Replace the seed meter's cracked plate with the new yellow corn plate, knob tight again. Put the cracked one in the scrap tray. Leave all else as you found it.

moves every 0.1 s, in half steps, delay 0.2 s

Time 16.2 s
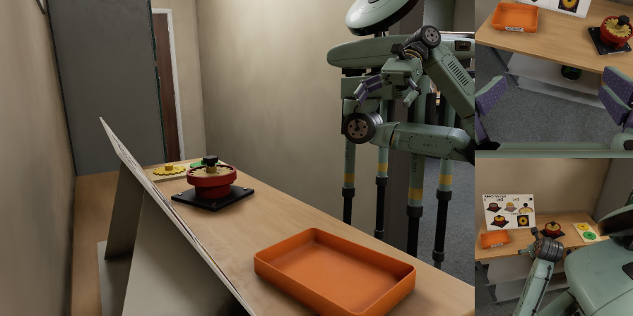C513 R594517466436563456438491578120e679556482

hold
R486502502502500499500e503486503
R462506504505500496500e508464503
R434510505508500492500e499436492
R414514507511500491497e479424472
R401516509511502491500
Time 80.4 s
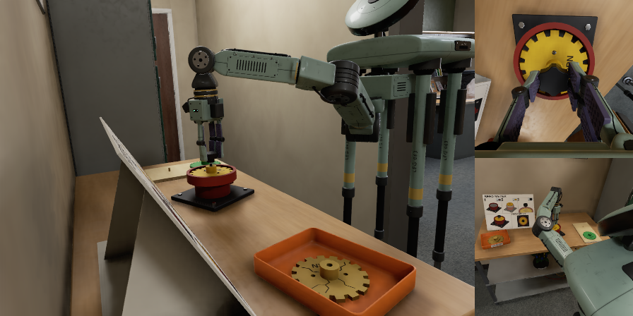C513 R480546471500600500561500579039e569504471

R500508500
R500512500
R500510500
R499506498
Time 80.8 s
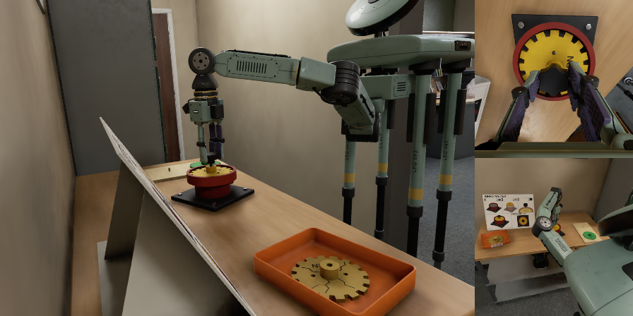C513 R480548471500600500561500579039e569504470

hold
hold
R499504498500548500500
R499504498500596500500e497516493
R499504498500618500500
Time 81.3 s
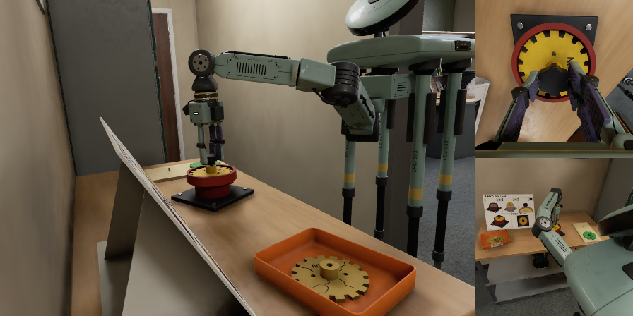C513 R480548471500600500561500579039e569505470

R499504498500618500500e495518493
R499504498500620500500
R499504498500618500500e496516495
R499504498500616500500
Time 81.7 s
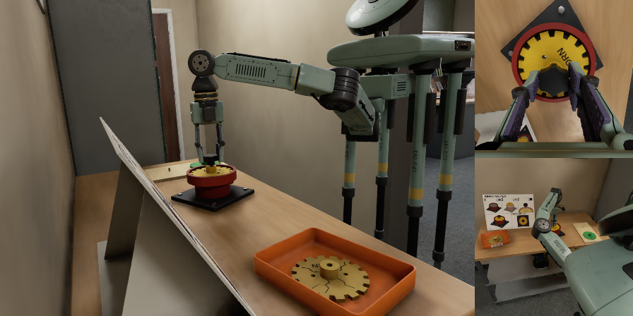C513 R480548471500600500599500514039e568508469

R499504498500620500500e496514495
R497504499500618500500
R497504499500618500500e497514497
R497504499500620500500
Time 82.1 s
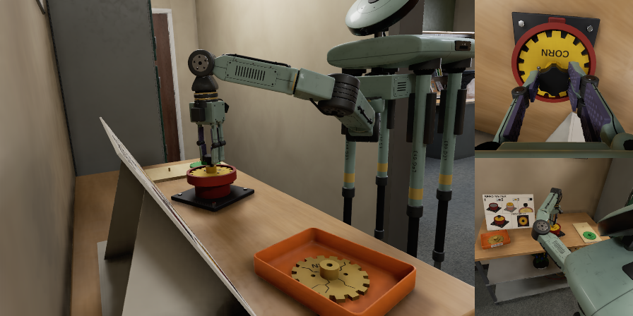C513 R480548471500600500575500434039e567512468

R497504499500620500500e497514497
R497504499500618500500
R497502499500616500500e495512498
R497502499500620500500
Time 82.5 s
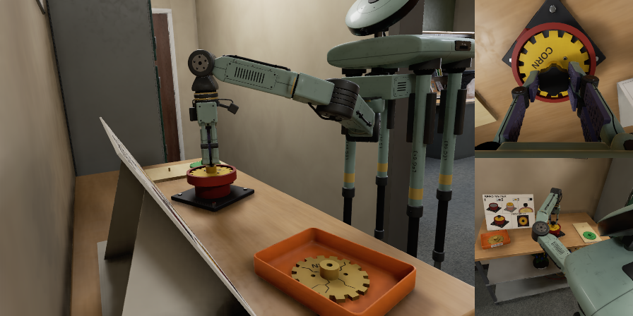C513 R480548471500600500497500400039e566515467

R497502499500622500500e497510499
R497502499500620500500e500504500
R498502501500618500500e505488502
R498502501500618500500e503492501
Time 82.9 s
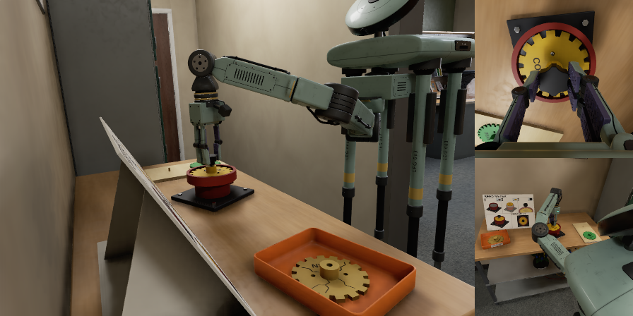C513 R480548471500600500423500437039e565517466

R498502501500618500500e502502499
R498502501500618500500
R498502501500620500500e495514498
R498502501500618500500e503494501
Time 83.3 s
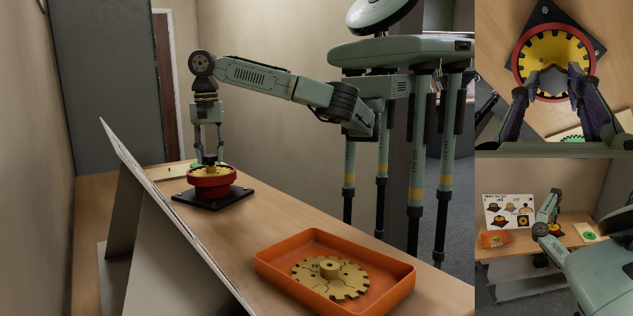C513 R480548471500600500402500517039e566516466

R500502500500608500500e505486502
R500502500500570500500
hold
R500502500500504500500
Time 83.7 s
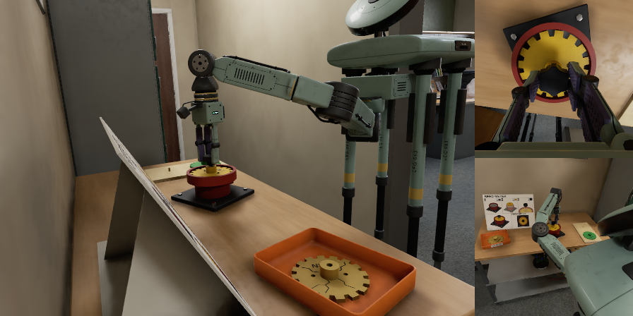C513 R480548471500600500448500585039e566516467

hold
R500502500500500500514
hold
hold
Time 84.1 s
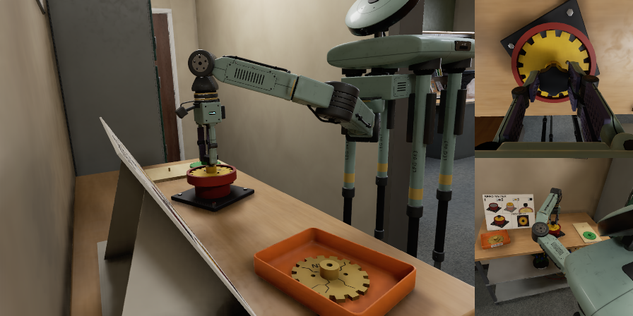C513 R480548471500600500459500591039e566516467

hold
R500500500500492500500
R500500500500452500500e503492501
R500500500500408500500
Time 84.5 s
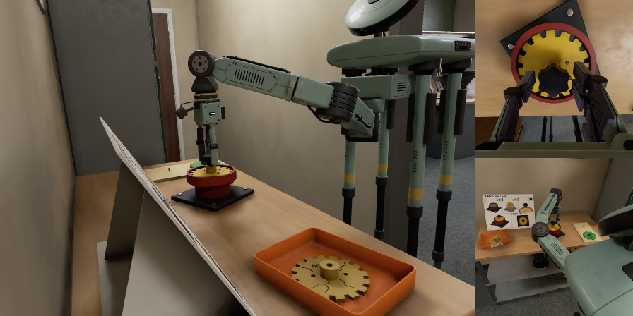C513 R480549471500600500459500591054e566516466

R499498498500386500500e502486504
R499500498500380500500
R500500500500380500500e506484504
R501500502500382500500
